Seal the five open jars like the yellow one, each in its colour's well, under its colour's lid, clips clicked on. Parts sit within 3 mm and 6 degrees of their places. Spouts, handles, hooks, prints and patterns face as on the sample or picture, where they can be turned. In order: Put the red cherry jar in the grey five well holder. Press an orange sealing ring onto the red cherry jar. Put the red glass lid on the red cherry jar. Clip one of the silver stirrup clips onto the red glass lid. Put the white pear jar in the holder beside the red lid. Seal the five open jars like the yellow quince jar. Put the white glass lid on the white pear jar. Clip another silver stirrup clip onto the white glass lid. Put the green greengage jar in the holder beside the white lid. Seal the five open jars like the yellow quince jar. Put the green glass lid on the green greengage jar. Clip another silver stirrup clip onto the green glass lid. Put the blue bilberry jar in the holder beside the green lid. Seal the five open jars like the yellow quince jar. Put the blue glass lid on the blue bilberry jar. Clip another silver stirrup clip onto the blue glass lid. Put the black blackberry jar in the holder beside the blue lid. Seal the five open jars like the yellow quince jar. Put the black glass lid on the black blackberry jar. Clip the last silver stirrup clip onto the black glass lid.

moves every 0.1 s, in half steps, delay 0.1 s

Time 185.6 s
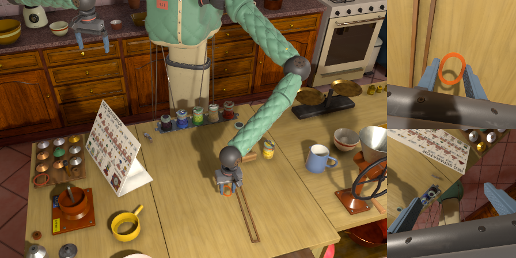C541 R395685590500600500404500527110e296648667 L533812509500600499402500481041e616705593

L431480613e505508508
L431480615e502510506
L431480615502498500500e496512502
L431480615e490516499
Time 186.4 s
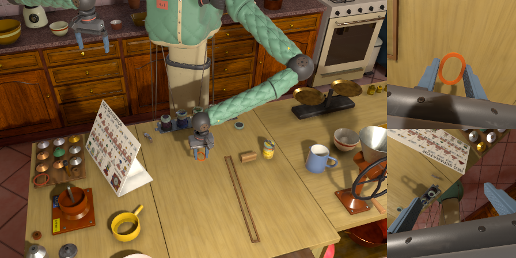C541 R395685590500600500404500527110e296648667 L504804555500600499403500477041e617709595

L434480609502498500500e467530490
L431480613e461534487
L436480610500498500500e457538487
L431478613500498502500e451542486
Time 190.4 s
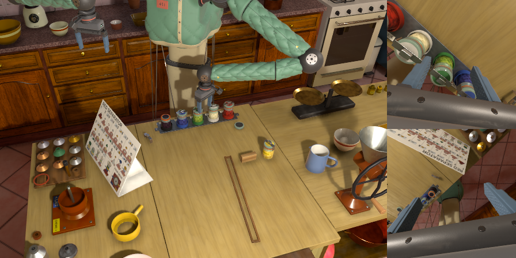C541 R395685590500600500404500527110e296648667 L521794630500600500438500421070e643708624

L630496506500462500500
L632498506500462500500
L626502507500462500500
L612522506500466498500
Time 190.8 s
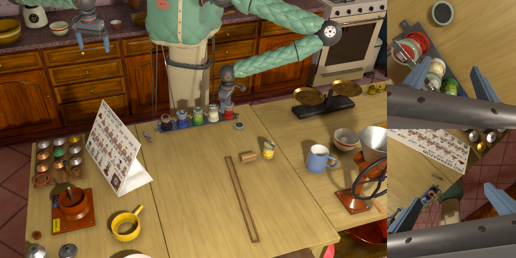C541 R395684590500600500404500527110e296648667 L548794631499600500462500407070e659682641

L600546505500470498500
L558572504500482500500
L520582501
L500572502
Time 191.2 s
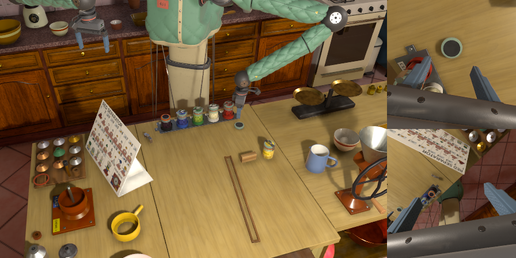C541 R395684590500600500404500527110e296648667 L562806632500600500476500403070e663674646

L498548502
L498522504
hold
hold
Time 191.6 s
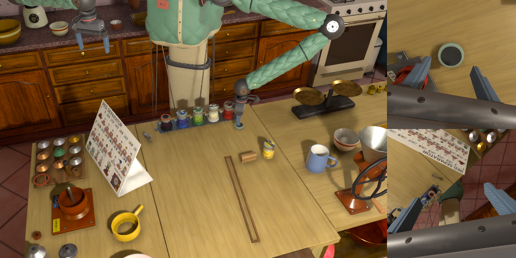C541 R395685590500600500404500527110e296648667 L562815632500600500476500403070e660683644

hold
hold
hold
L498498500
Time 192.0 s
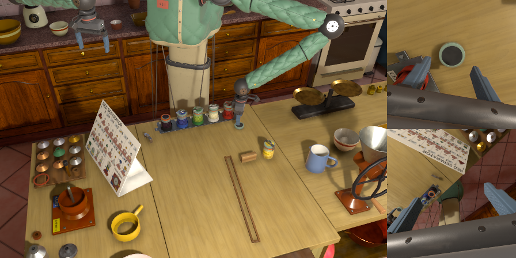C541 R395685590500600500404500527110e297648667 L562815632500600500476500403070e660683644

L496498500
hold
hold
hold
L504518504
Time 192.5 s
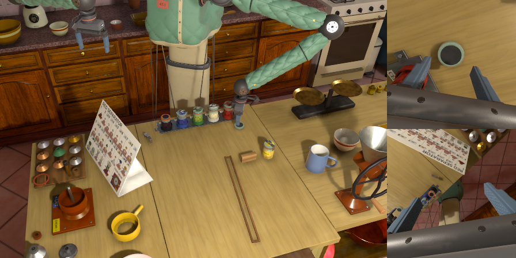C541 R395685590500600500404500527110e296648667 L561815631500600500476500403070e660683644

L510538505
L508548503
L504544500498498500460e487530485
L500526502498498500460
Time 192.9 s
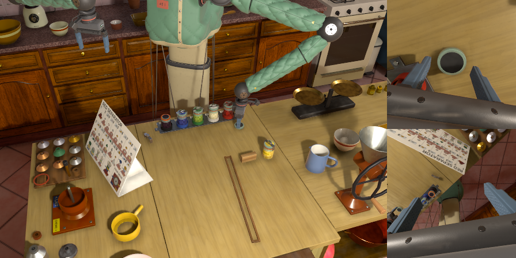C541 R395685590500600500404500527110e297648667 L563823632500600500476500403070e659688643

L500506502500500500460
L500498504500500500490
L500496502500500498490
L500480502500500498490
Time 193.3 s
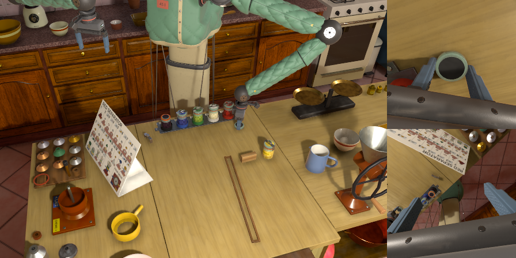C541 R395685590500600500404500527110e296648667 L563825632500600500477500403052e658689642

L500458502
L500424502
L496400502
L480382501500506500500
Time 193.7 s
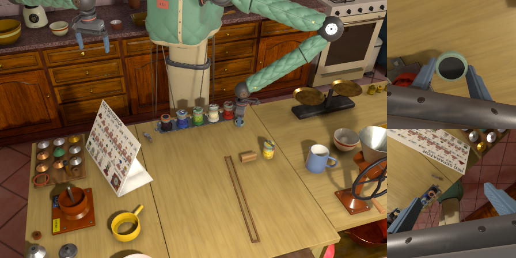C541 R395685590500600500404500527110e296648667 L563815631500600500476500403052e661679645

L458384501500512500500
L422414496500524500500
L390450492500532500500
L372480489500538500500e444618422
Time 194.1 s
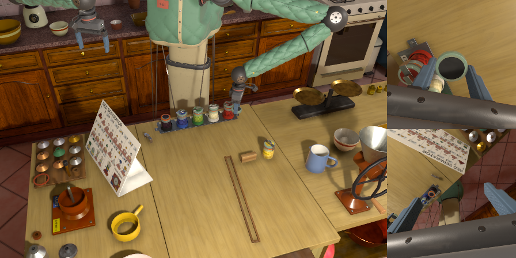C541 R394684590500600500404500527110e296648667 L552794631500600500464500407052e660682641

L369490488500540500500e426626410
L366496490500540500500e411626407
L364496494500540500500e397624408
L366496492500538500500e388610409
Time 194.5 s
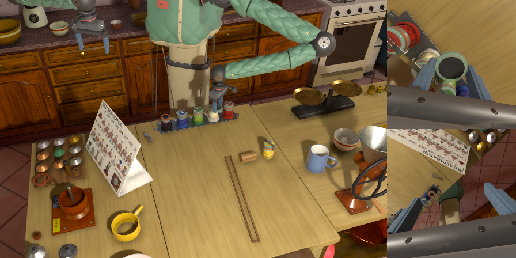C541 R395685589500600500404500527110e297648667 L524793628500600500439500421052e642708623

L368496492500538502500e380598413
L366494492500540502500e370586414
L366494490498540500500e364574416
L368496490498538500500e359562421
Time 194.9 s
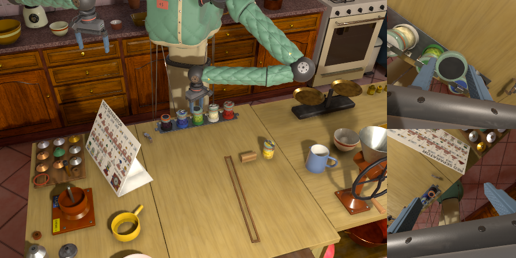C541 R394685590500600500404500527110e297648667 L496792626500600500419500441052e616726606

L368498492500540500500e357552427
L380504493500536502500e370538440
L400514493500530502500
L434524495500520502500
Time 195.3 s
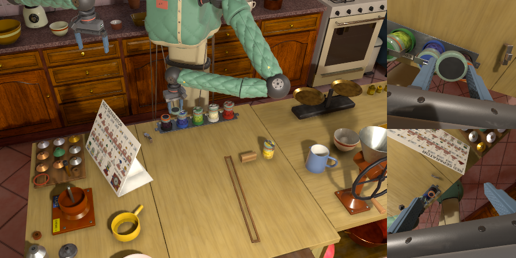C541 R394685590500600500404500527110e297648667 L469793623500600500406500465052e589736593

L470526500500510500500
L492518501
hold
L502498500500500502500
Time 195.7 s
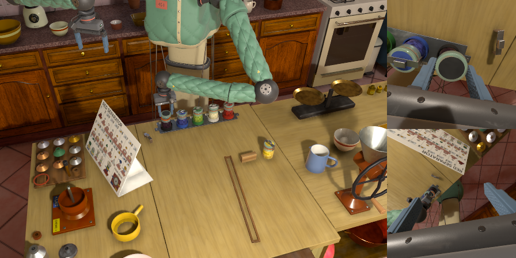C541 R394685590500600500404500527110e297648667 L463798623500600500404500472052e584738593

hold
hold
L502498502
hold
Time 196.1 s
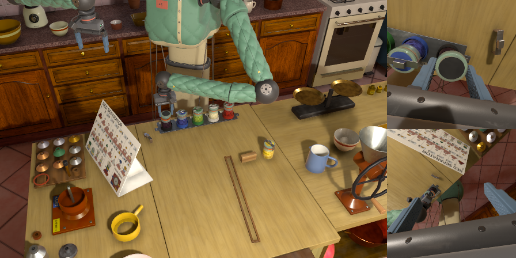C541 R394685590500600500404500527110e296648667 L462798623499600500404499472052e585738593

L506498502
L508498505
hold
hold
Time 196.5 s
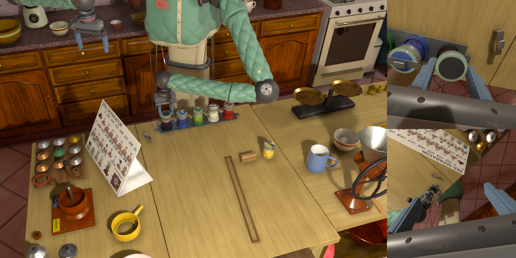C541 R394685590500600500404500527110e296648667 L463798623499600500404499472052e585738593

hold
L497506520
L491518535
L494528532e480516505
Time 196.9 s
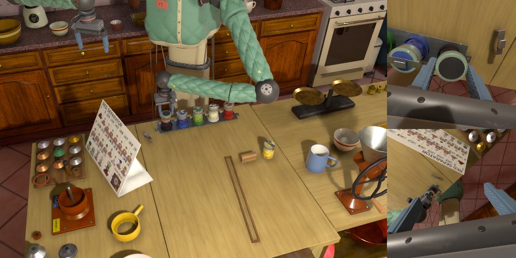C541 R394685590500600500404500527110e296648667 L462799626499600500404499472052e584740594

L497532518e488510503
L501522508
L502508504500500500509
L502500502
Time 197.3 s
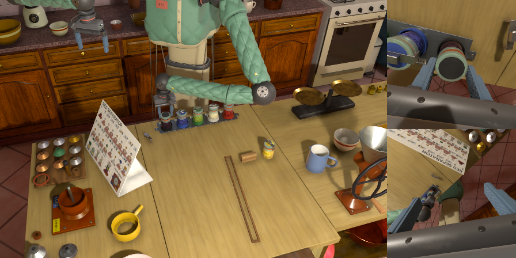C541 R394685590500600500404500527110e297648667 L461805629500600500404500472052e582742595

L502500502500500500514
hold
hold
hold
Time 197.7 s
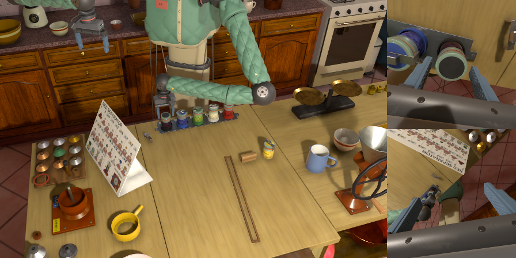C541 R394685590500600500404500527110e296648667 L461805629500600500404500472066e582742595

L502480500500502500500
L498462498500506500500
L487450485500522500500
L474452470500542500469
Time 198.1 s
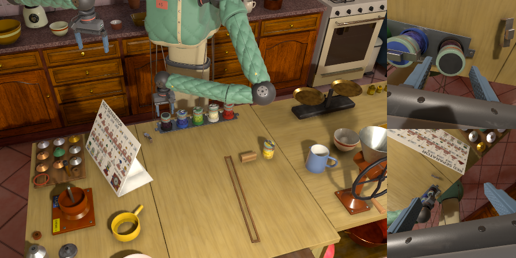C541 R394685590500600500404500527110e296648667 L460799628500600500402500478066e581740593

L463474459500558500500e454450444
L457502455500566500500e450452446
L454516450500572500500e447456452
L454520450500572500500e447462458
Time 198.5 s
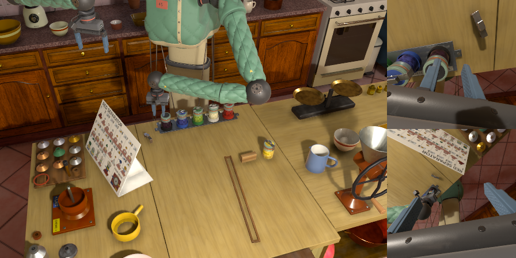C541 R394685590500600500404500527110e296648667 L451798618500600500403500524035e571731582

L454520450500572500500e447460460
L456522451500572500500e447464464
L459528455500566502500e450468470
L465534463500556502500
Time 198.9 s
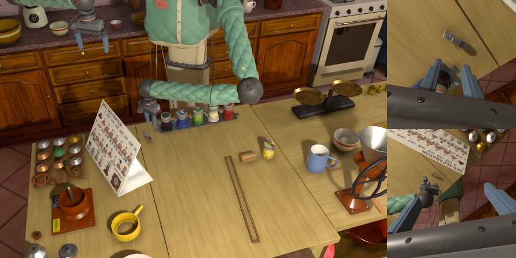C541 R394685590500600500404500527110e297648667 L441804607500600500427500569035e560723575

L478534474500536500500
L491532489500520500500
L498518498
hold
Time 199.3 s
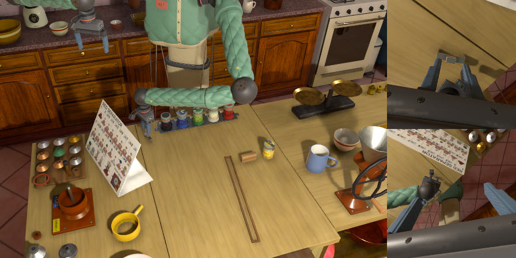C541 R394685590500600500404500527110e297648667 L438810604500600500441500581035e556723574

L504498502
hold
L502502502
L504516504500498500500
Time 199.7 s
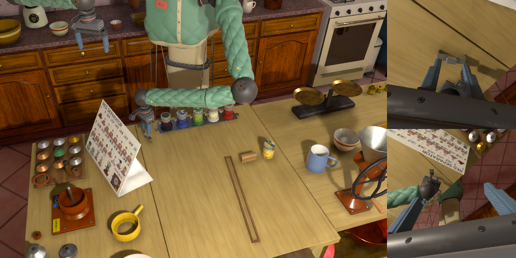C541 R394685590500600500404500527110e297648667 L438810604500600500441500581035e556723574

L508532505500496500500
L508540505
L506536502498498500465
L504522502
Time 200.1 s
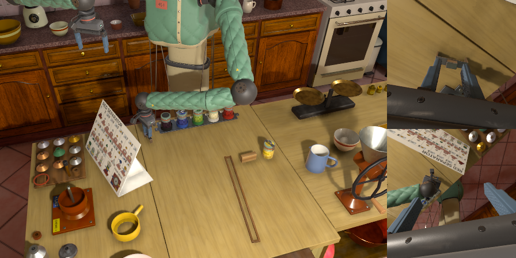C541 R394685590500600500404500527110e297648667 L439818604500600500439500579035e556727576

L502506502
hold
L502494502
L502482500e497488492
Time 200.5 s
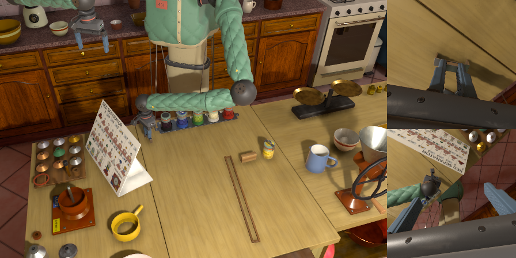C541 R394685590500600500404500527110e297648667 L439819604500600500439500579019e556728576

L504462502500498502500e499480488
L508436507500492502500
L513414513500484500500
L526408524500464500500
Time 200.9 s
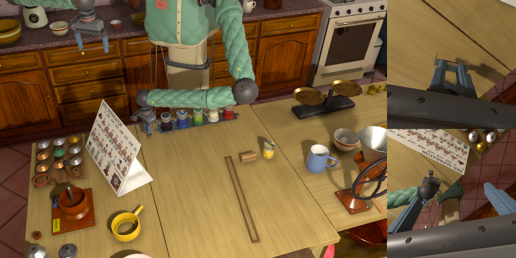C541 R394685590500600500404500527110e297648667 L440807605500600500434500576019e559723574

L539412537500446500500e540494507
L549428544500434500500e545506515
L549440546502432500500e545516521
L551448546502430500500e546522525
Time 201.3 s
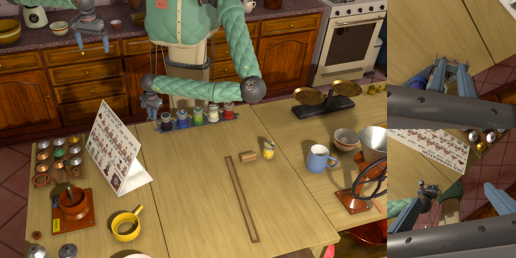C541 R394685590500600500404500527110e297648667 L448792613499600500408500540019e568724577

L549452546500432498500
L549456546500430498500
L549468546500432500500
L542506535500446500500
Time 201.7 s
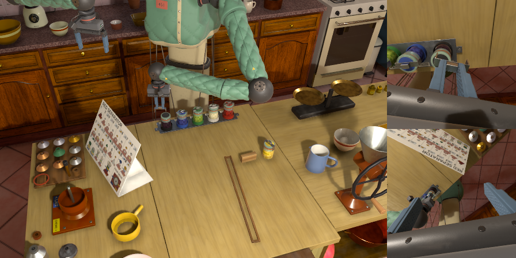C541 R394685590500600500404500527110e296648667 L458783622500600500400500492019e578730584

L532540528500458500500e532532534
L519550515500476500500e518522523
L508540507
L500520502
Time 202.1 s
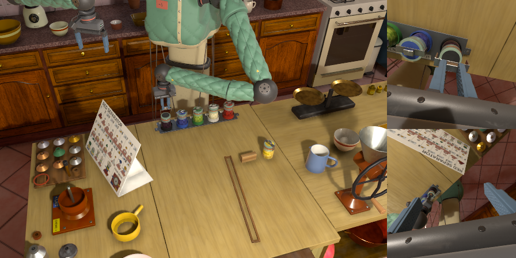C541 R394685590500600500404500527110e296648667 L462792626500600500404500472019e582736590

hold
L502498502
hold
L504500504
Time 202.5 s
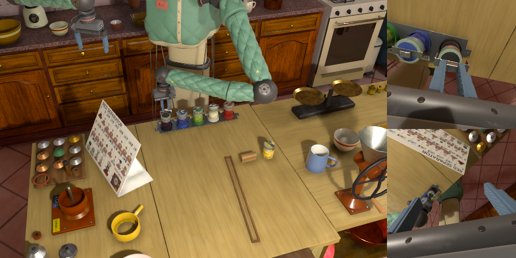C541 R394685590500600500404500527110e296648667 L462793626500600500404500472019e582736590

L501510514
L497522520
L497530516
L500532506
